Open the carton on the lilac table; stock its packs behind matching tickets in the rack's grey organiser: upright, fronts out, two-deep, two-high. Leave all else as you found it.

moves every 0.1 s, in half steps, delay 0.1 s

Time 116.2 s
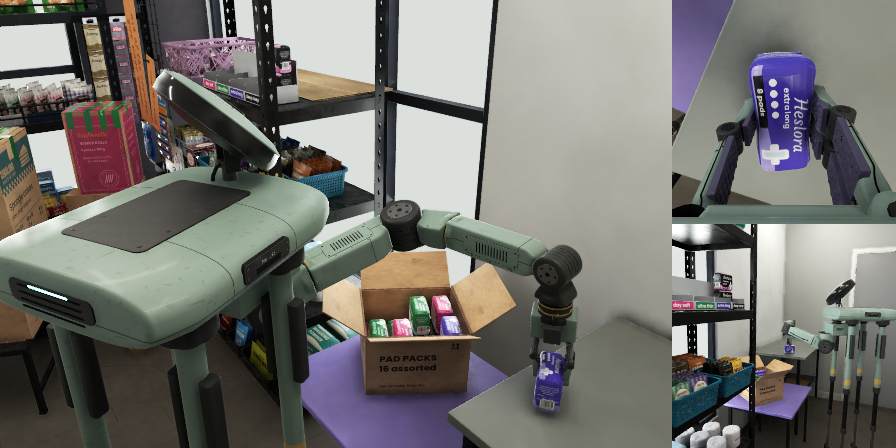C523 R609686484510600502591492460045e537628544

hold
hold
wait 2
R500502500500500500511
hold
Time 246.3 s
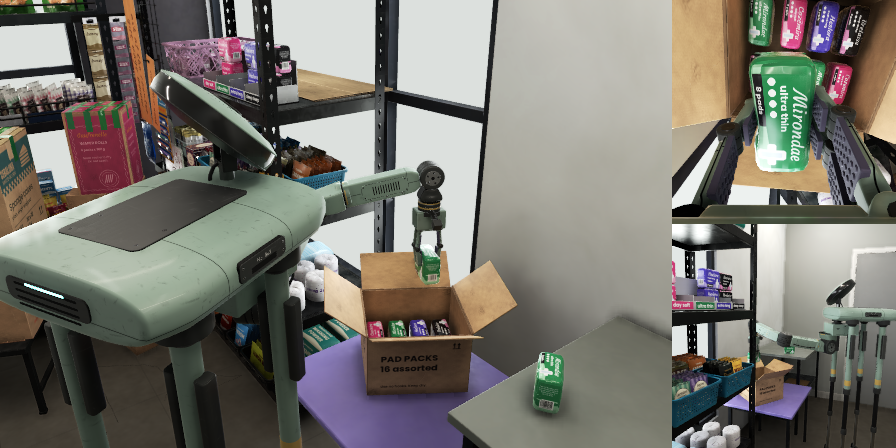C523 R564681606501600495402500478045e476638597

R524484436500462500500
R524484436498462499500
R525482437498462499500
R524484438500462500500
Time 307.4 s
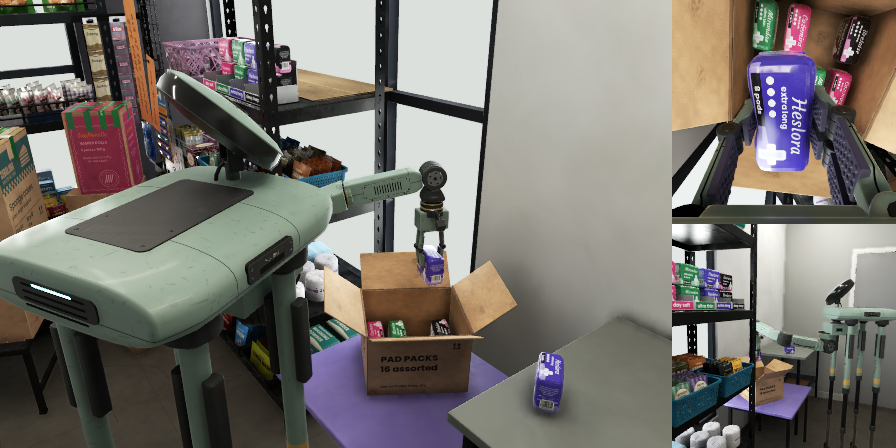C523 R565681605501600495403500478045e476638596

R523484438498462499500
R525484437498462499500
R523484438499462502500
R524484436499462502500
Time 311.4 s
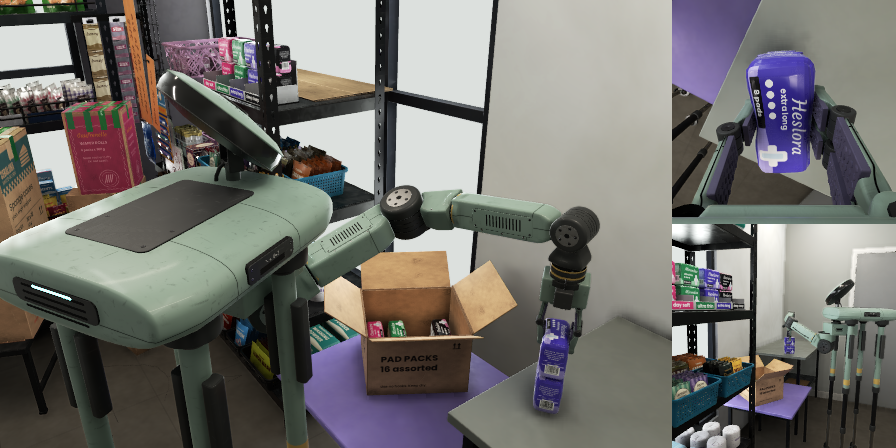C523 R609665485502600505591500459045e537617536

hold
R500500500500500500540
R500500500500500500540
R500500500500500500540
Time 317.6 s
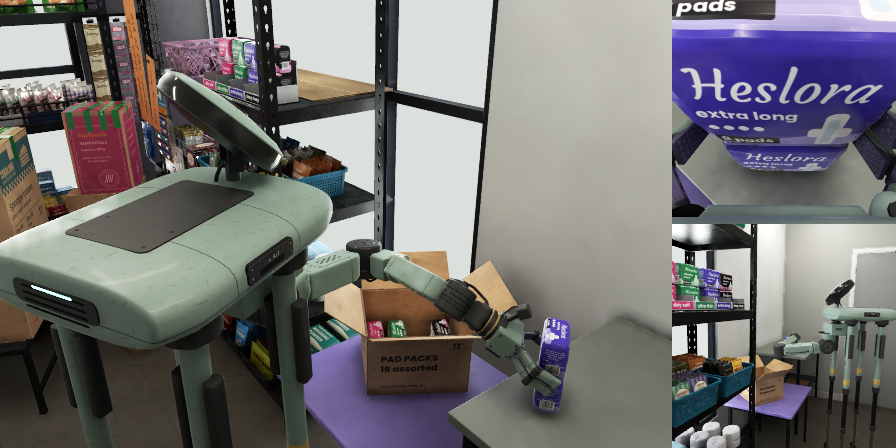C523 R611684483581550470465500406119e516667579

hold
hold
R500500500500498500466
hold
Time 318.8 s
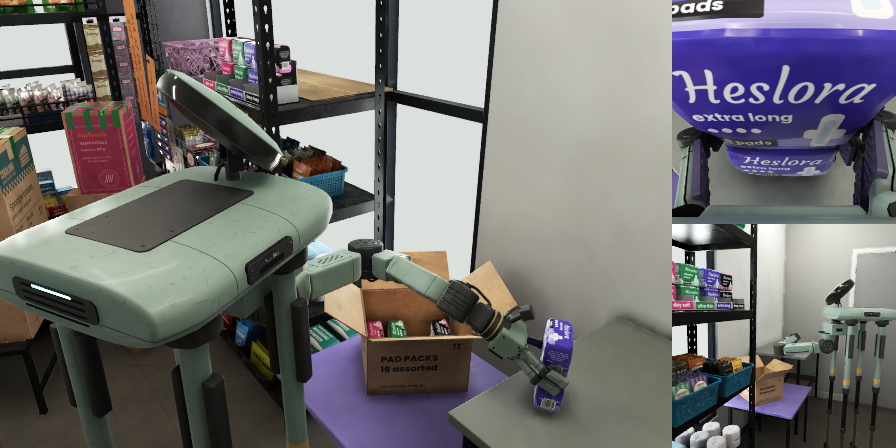C523 R612684483581550470466500406086e517667578

R500478500
R500456500
R500436500
R497424501
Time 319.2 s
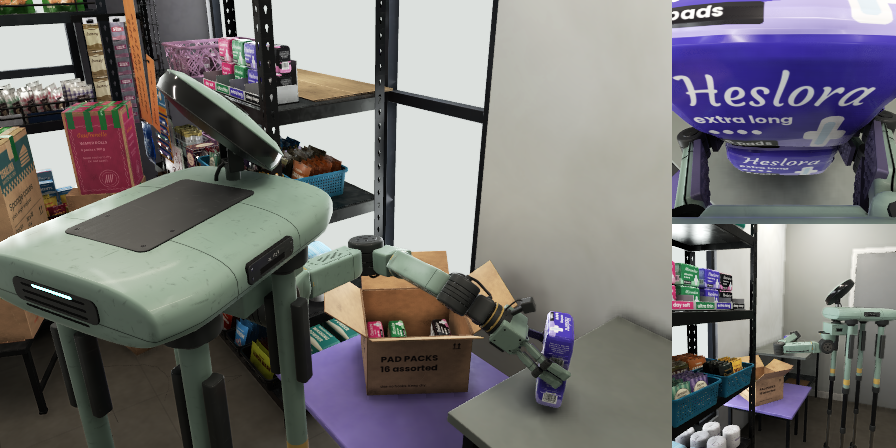C523 R612676483581550471466500406086e518662578

R482414509500504500500e489444512
R461412519501506498500
R438426529499508497500
R421442536498510499500
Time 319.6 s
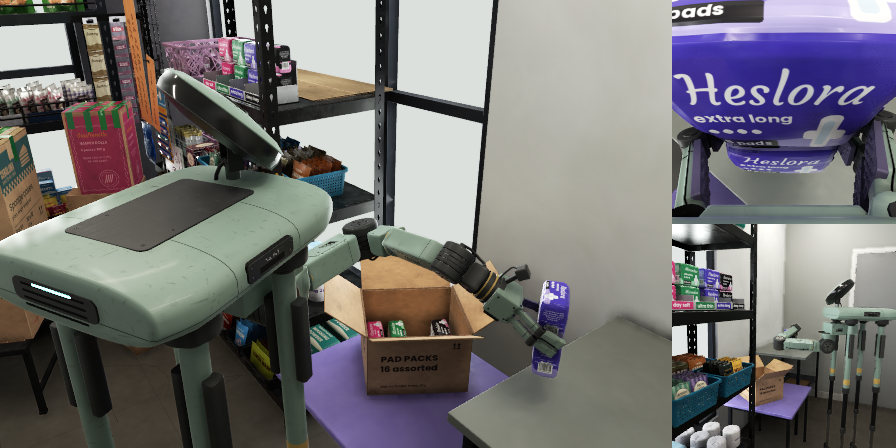C523 R606661486581550468463500407086e515654581

R414450542498512499500
R413452543500512500500
R414452542500512500500
R414452542499512497500
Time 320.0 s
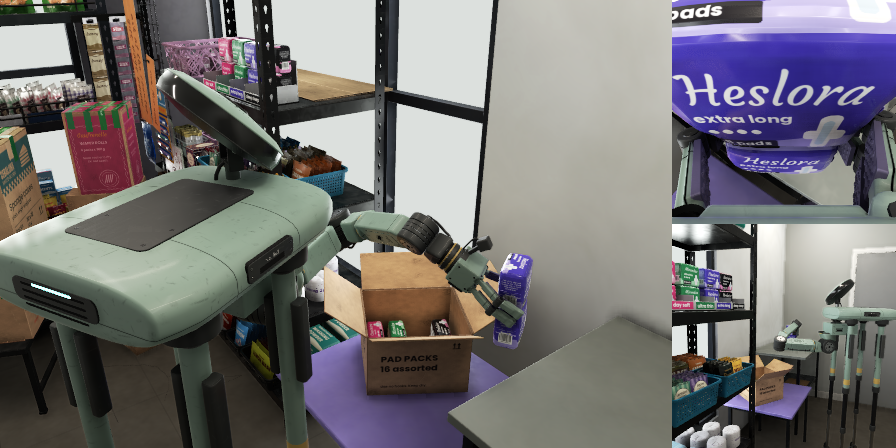C523 R585648496578549461455500411086e494650592

R411452542498512499500
R411450542498512499500
R413450543500512500500
R413452543500512500500
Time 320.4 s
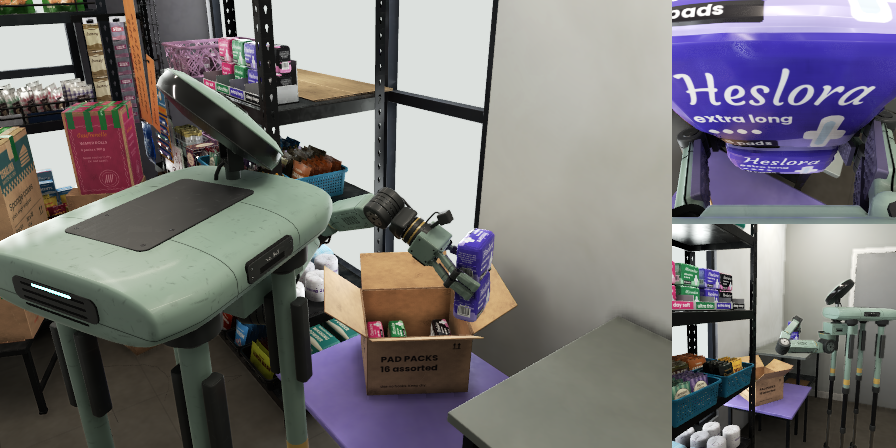C523 R569639503575548455448500414086e480652597

R414452542498512499500
R411450542498512499500
R417452541498512499500
R422454539500512500500e463528502
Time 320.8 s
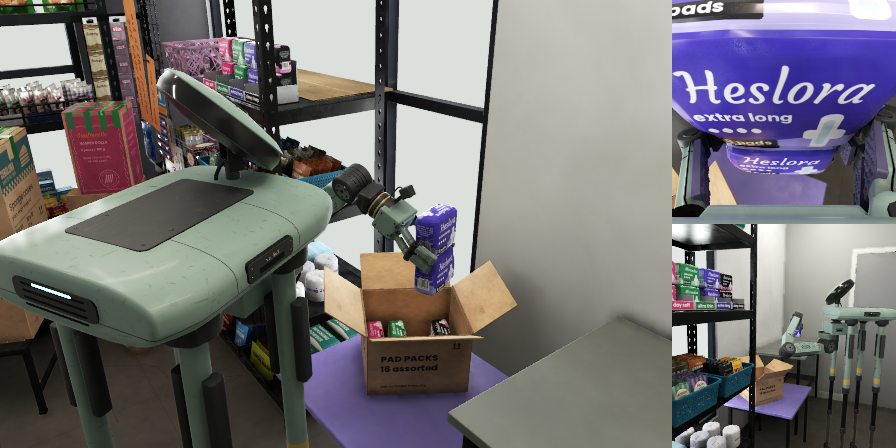C523 R550629512572547448442500419086e465657599

R434462534500510500500
R452472525500508500500
R476486512
hold
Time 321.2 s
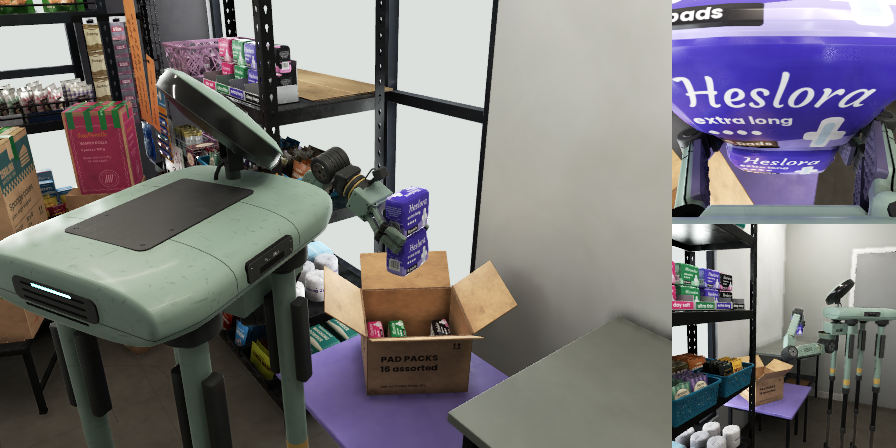C523 R537622518569546444436501423086e458661599

R502500501497500501500
hold
hold
hold
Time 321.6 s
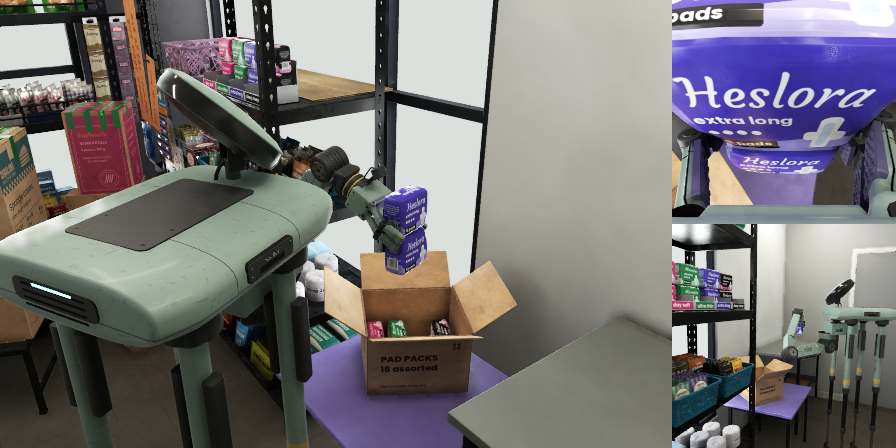C523 R537622519568546443436500423086e458662599

hold
hold
hold
hold
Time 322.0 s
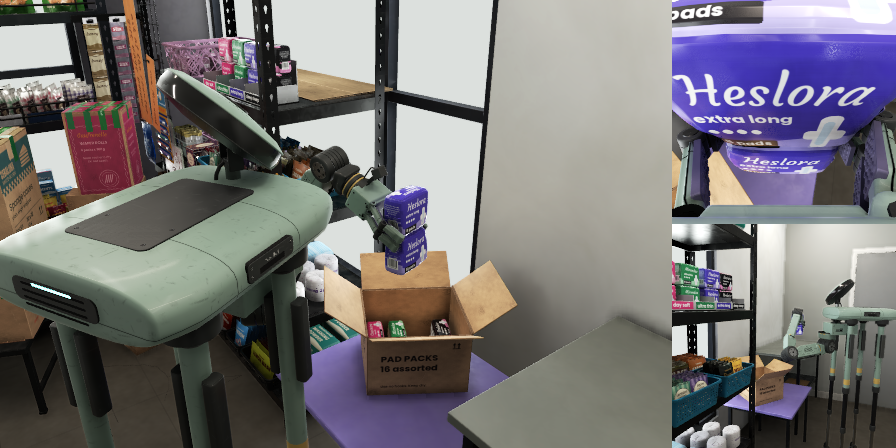C523 R537622519568546443436500423086e458662599

hold
hold
E507493
E529471
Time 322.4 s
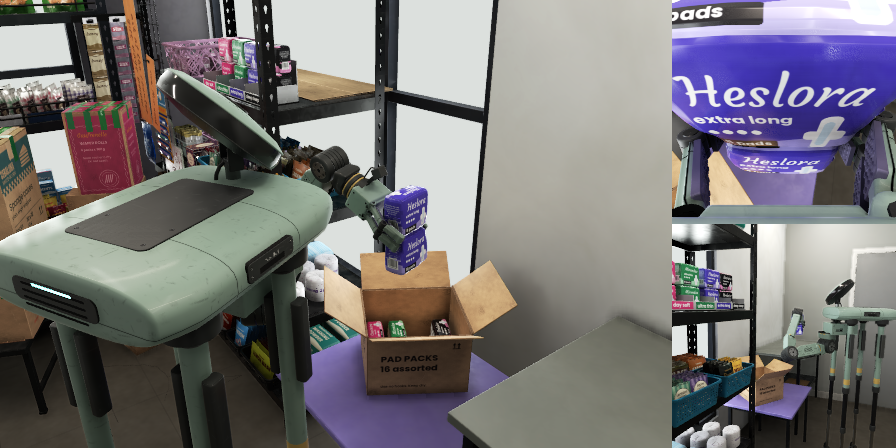C523 R537622519568546443436500423086e458662599

E561438
E594405
E615384
E618380
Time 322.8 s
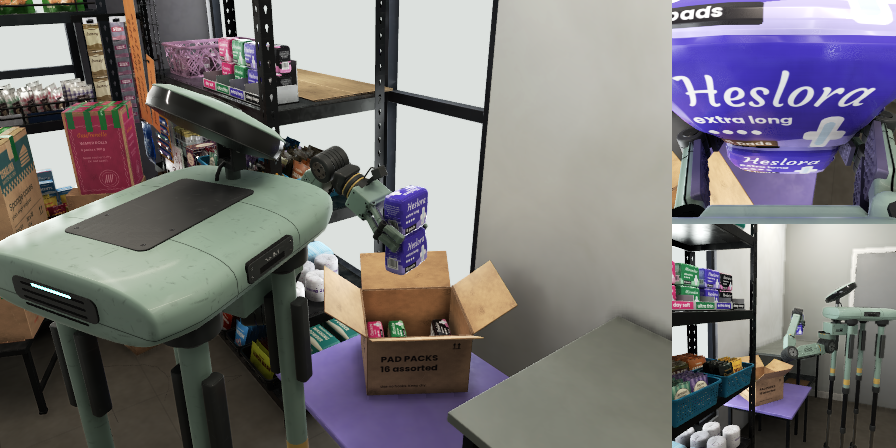C523 R537622519568546443436500423086e458662599

E602397
E569430
hold
hold
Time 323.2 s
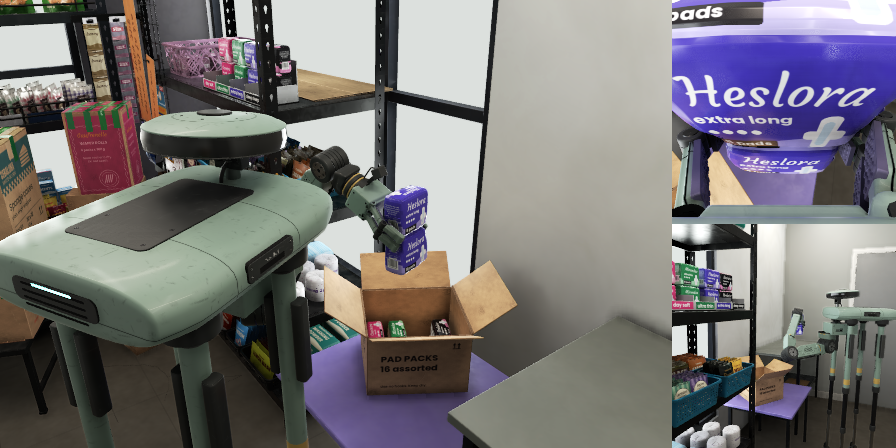C523 R537622519568546443436500423086e458662599

hold
hold
hold
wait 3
B500501500
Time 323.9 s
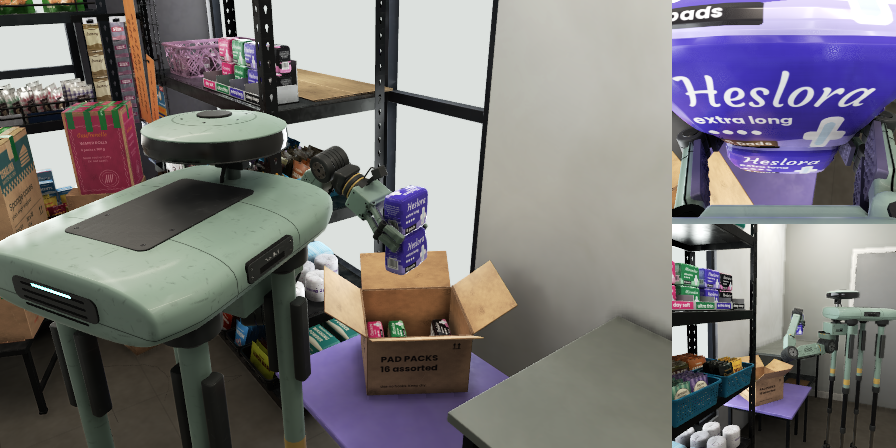C523 R537622519568546443436500423086e458662599

B501504500
B503508500
B504511500
B506514500
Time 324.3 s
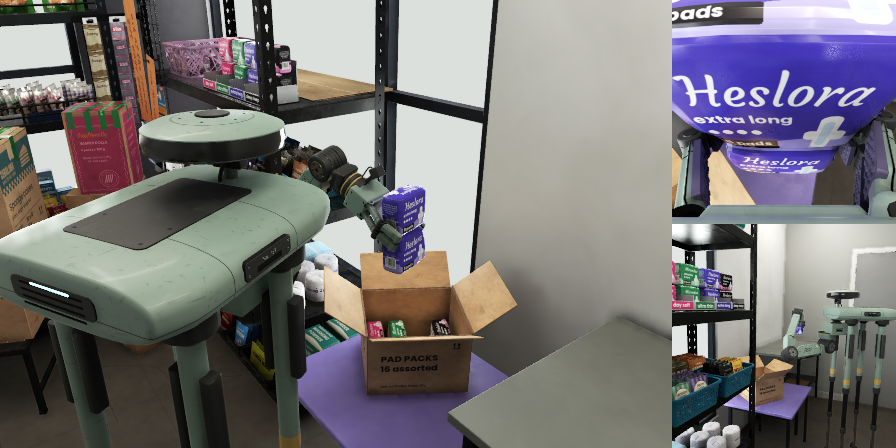C523 R535622521568546443436500423086e456662601

B507518500
B508521501
B508524501
B510527500
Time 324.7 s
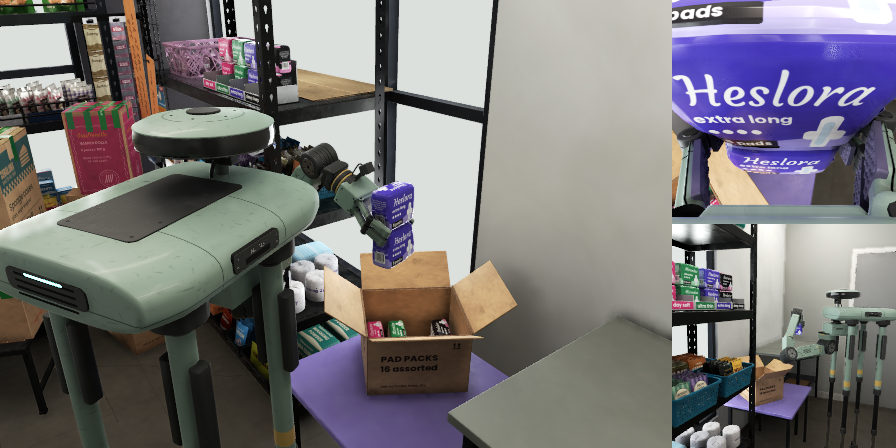C523 R530622527568546444436500423086e451662606

B511529500
B512532501
B512535501
B513537500
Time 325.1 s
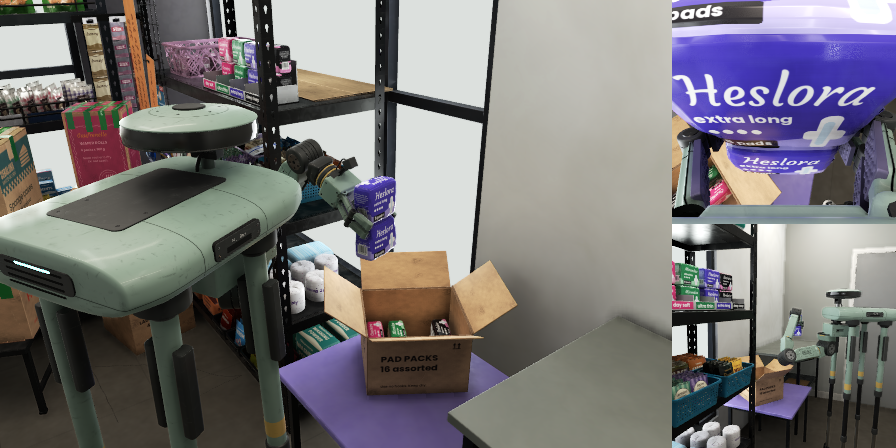C523 R520622537569546444436500423086e442662616

B514539500
B515541501
B516542501
B517544501
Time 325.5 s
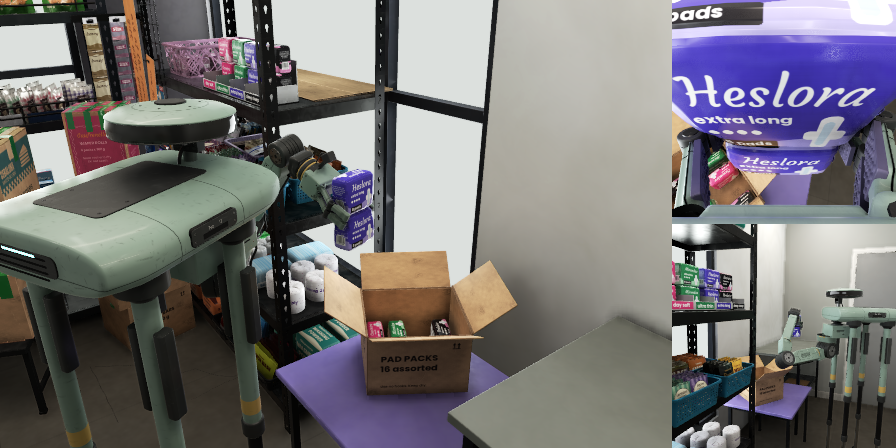C523 R506622552569546444437500423086e427662632

B517545500
B516546500
R498498501 B516546501
B517546501
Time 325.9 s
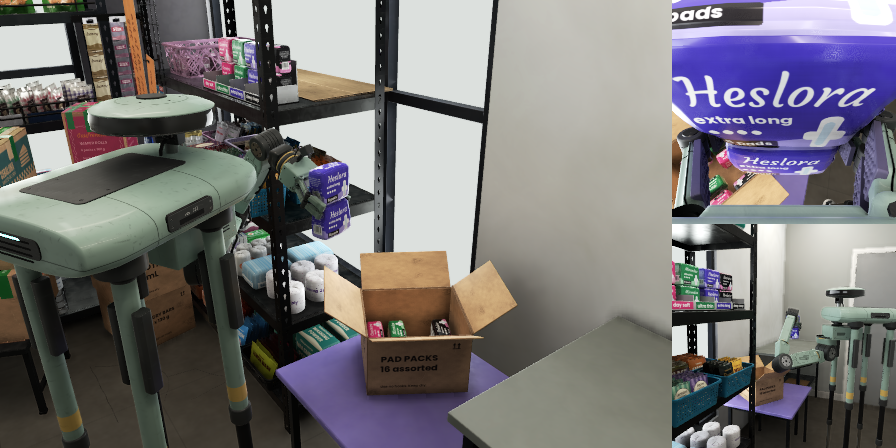C523 R494622566569546444437500423086e416662644

B517546501
B517545501
B516545501
B516544500
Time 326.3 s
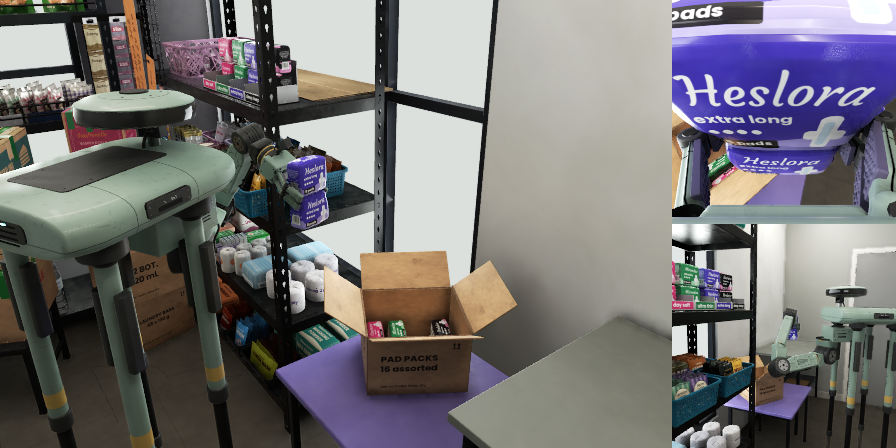C523 R478621583569546444437500422086e398662663

B515542500
B515541501
B515540501
B514537501
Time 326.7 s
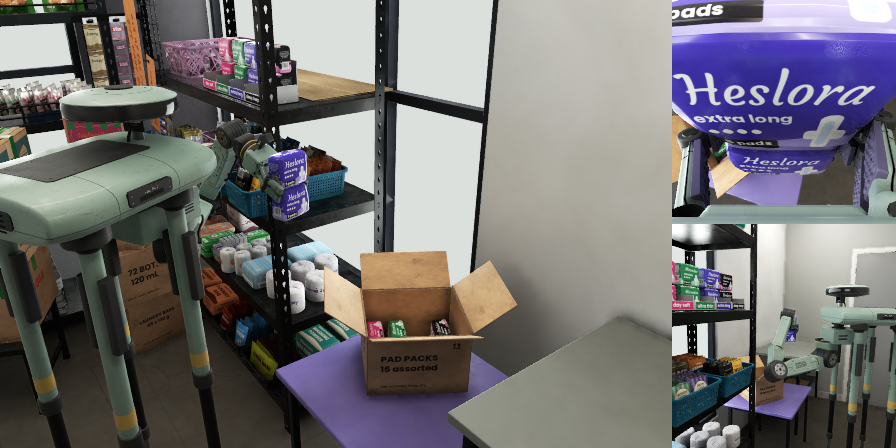C523 R466621596569546444437500422086e388662674

B513535500
B512533500
B511530500
B510528501
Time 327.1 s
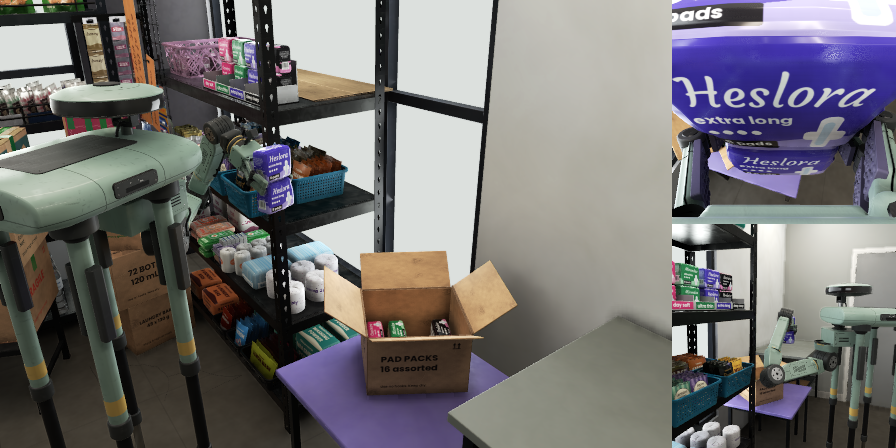C523 R456621607569546444437500422086e377662686

B509524501
B508522500
B507518500
B505515500
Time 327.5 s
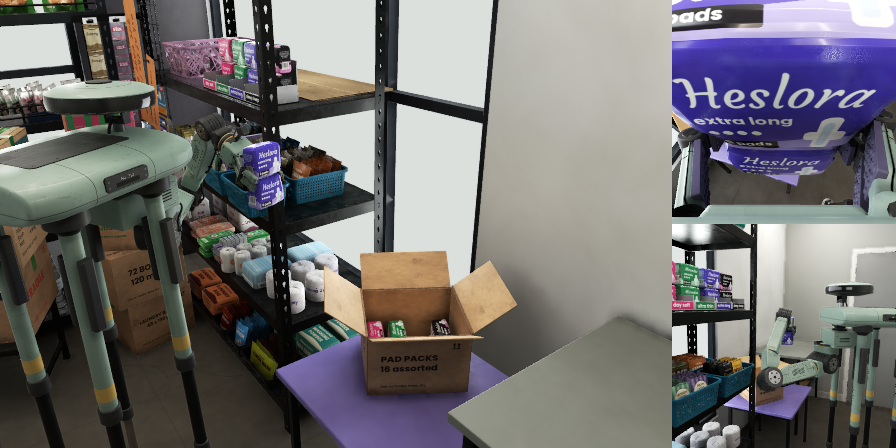C523 R448621616569546444437500422086e367662696

B504512500
B503508500
B502504500
hold
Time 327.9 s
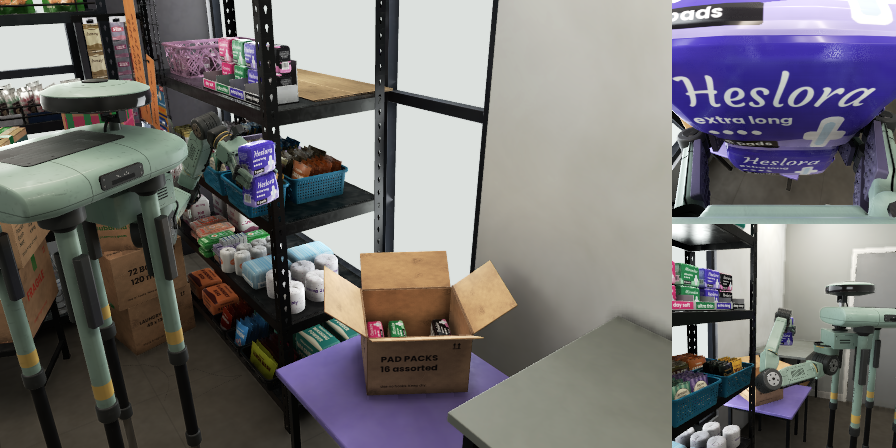C523 R445621619569546444437500422086e365662699

hold
hold
hold
hold
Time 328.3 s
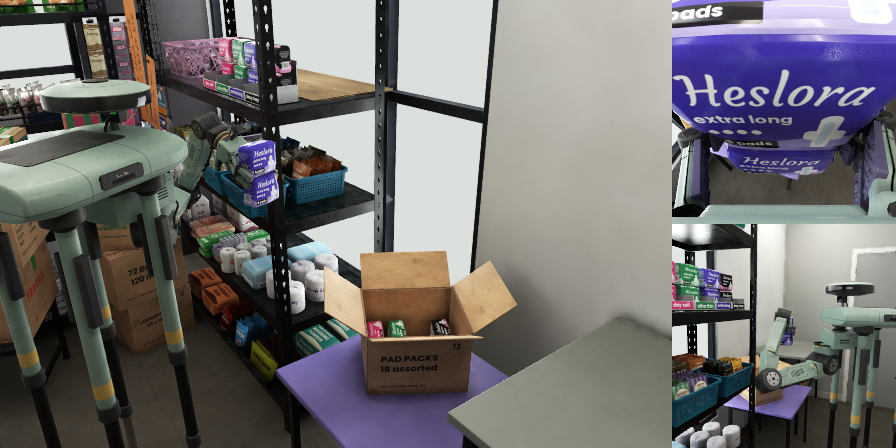C523 R445621619569546444437500422086e365662698

hold
hold
hold
hold
